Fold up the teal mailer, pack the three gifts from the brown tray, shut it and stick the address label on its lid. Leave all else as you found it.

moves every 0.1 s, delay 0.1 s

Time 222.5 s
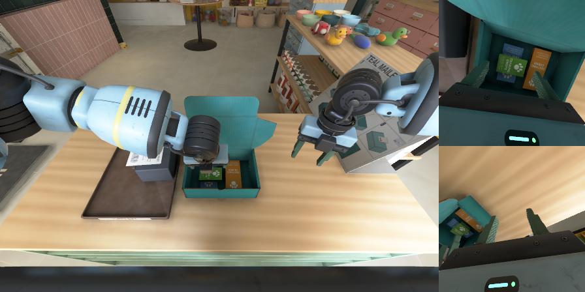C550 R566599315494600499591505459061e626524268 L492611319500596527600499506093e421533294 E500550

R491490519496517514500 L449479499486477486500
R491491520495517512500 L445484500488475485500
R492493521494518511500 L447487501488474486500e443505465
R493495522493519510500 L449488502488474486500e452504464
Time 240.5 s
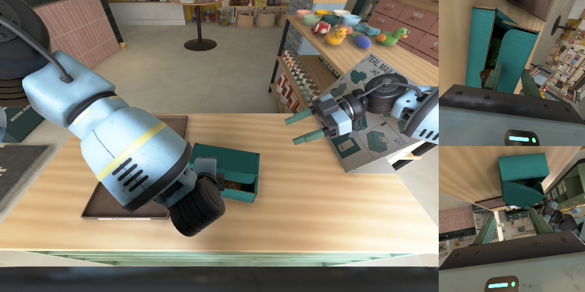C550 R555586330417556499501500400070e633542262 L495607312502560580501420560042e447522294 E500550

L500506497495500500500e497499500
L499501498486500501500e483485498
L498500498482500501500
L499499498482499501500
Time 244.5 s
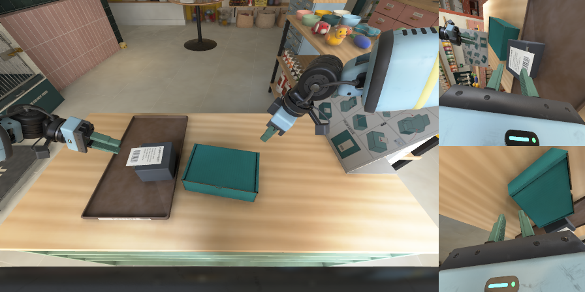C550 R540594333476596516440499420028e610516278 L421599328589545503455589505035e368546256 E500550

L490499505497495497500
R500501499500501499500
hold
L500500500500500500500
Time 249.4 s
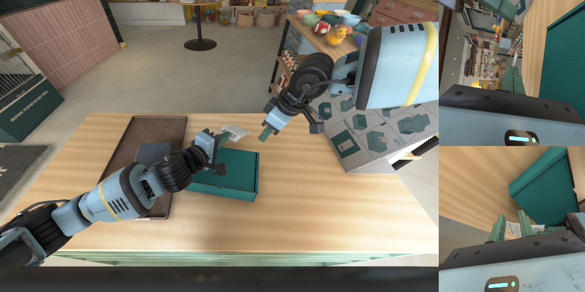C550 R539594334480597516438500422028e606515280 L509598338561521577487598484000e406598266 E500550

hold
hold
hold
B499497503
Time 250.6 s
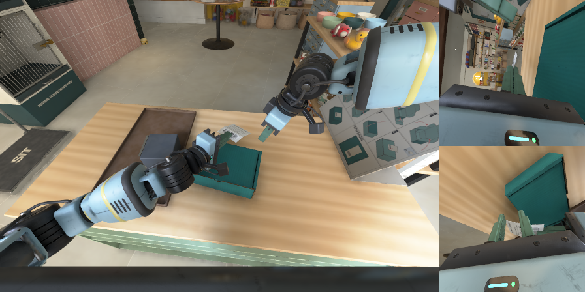C550 R539594334480597516438500422028e607515280 L509598338561521576487598484000e407598266 E500550

B485464545
B484463545
B485463545
B485463544
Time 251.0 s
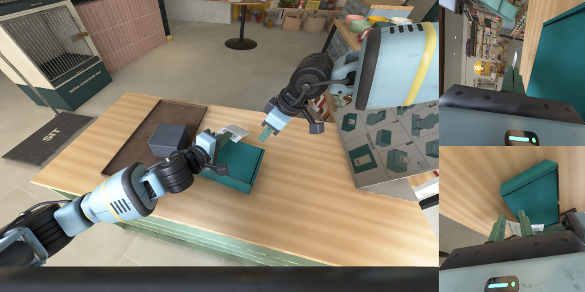C550 R539594334480597516438500422028e607515281 L509598338561521576487598484000e407598263 E500550

B486465543
B487467541
B488470537
B489473533
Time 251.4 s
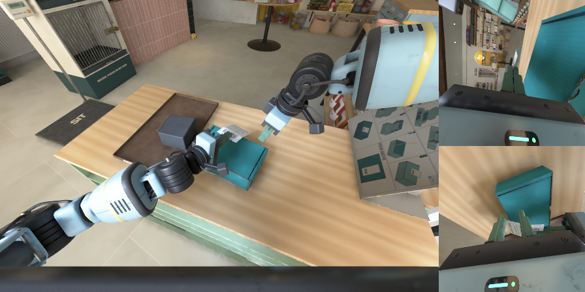C550 R539594334480597516438500422028e607515281 L509598338561521576487598484000e407598264 E500550

B490478527
B492482522
B494487517
B496492511
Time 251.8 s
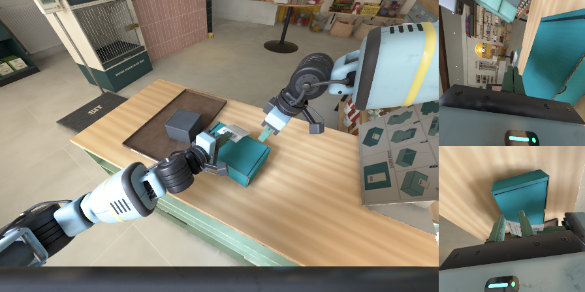C550 R539594334480597516438500422028e606515280 L509598338561521577487598484000e406598266 E500550

hold
hold
R499500500
hold
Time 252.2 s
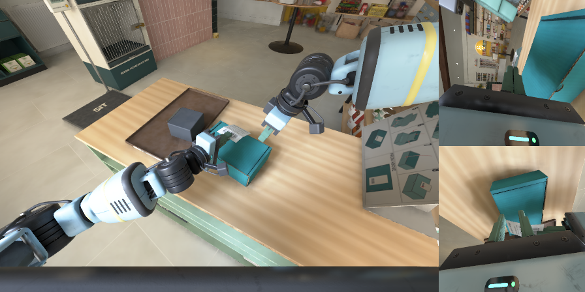C550 R539594334480597516438500422028e606515280 L509598338561521577487598484000e407598266 E500550

hold
R489502510 L501512498498500501500
R478503520 L500523496496501502500
R473505524 L499525496494501505500
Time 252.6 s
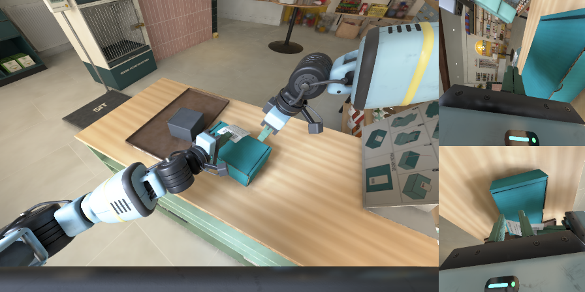C550 R535595337480597516438500422028e601516284 L509602338561523576486597482000e406599265 E500550

R474505524 L498519497492500507500
R475507523 L499515497491500508500
R477511521 L499514497490500508500
R484520514 L498514497490500508500
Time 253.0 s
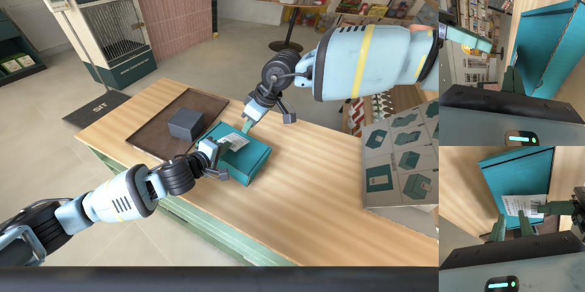C550 R525598347480597516438500422028e589522290 L508610336558538572476593471000e406595269 E500550

R491529507 L498513497491500508500
R497532501 L499507498494500505500
R499531499e494513504
R499526499
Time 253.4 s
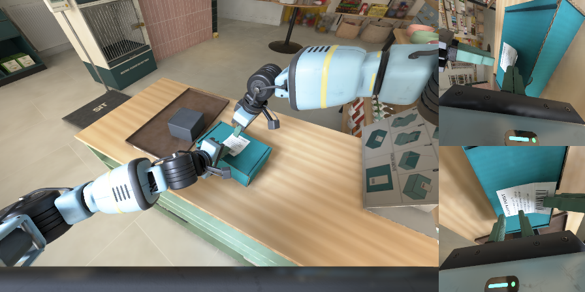C550 R521608350480597516438500422028e585528293 L508614335554550568469587461000e407592272 E500550

R499519499 L500500500
R500511500
R500507500500501500500
hold
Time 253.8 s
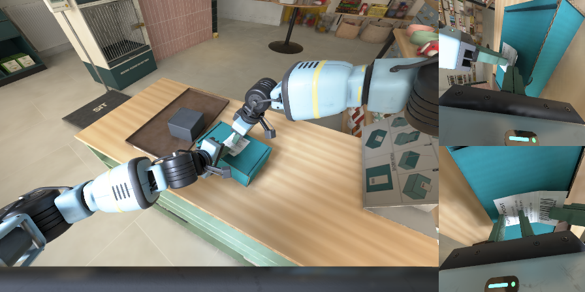C550 R521615350480597517438500422028e584531294 L508614336554550567468586461000e407592272 E500550

hold
L500500500500500500514
hold
hold
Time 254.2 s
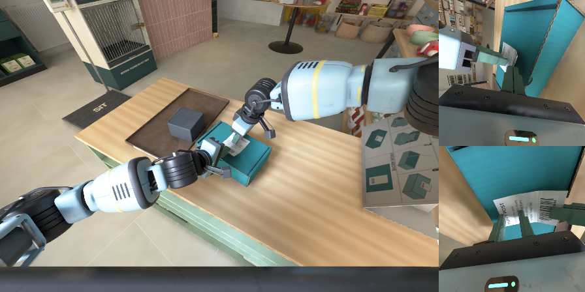C550 R521615350480597517437501422028e583531294 L508614336554550567469586461002e407592272 E500550

hold
L498499498
L490491489
L483483481
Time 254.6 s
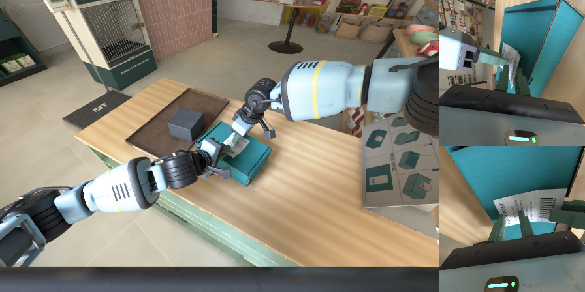C550 R521615350480597517437501422028e583530294 L507613334554550567468586461014e405591271 E500550

L482475480
L484471482
L486468485
R500504499 L488468488
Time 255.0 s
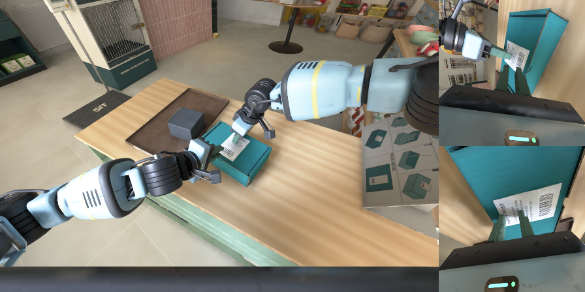C550 R521615350480597517437501422028e583531294 L501603326554550567468586461014e398588270 E500550

R499495497 L493480493
R496486494
R491485488
R486493481
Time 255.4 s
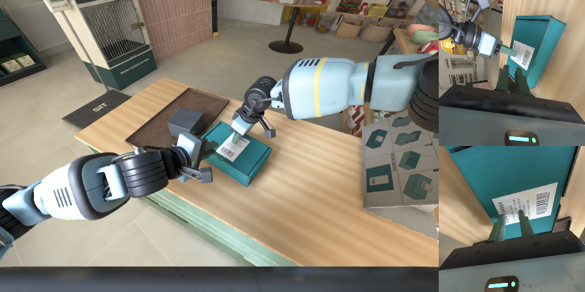C550 R519612347480597517437500422028e584527293 L497594322554550567468586461014e395584270 E500550

R484501479
R485507482
R490513489
R496516495
